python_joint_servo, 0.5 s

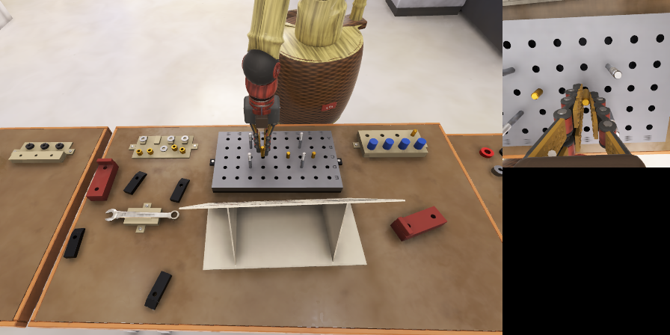R joints 45 11 40 104 1 24 -27, 354 -322 82, 0 0 -100, -33 -94 -1, 9. Torso joints 322. Base. Camera 858 -497 709, -57 15 -81, 31 95 -4
arm.servo_j([0.789, 0.198, 0.698, 1.819, 0.016, 0.424, -0.469])
arm.gripper.move(0.009)
torso.move(0.322)
base.move(0.000, 0.000, 0.000)

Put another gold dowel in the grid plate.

arm.servo_j([0.784, 0.195, 0.699, 1.823, 0.014, 0.422, -0.463])
arm.gripper.move(0.007)
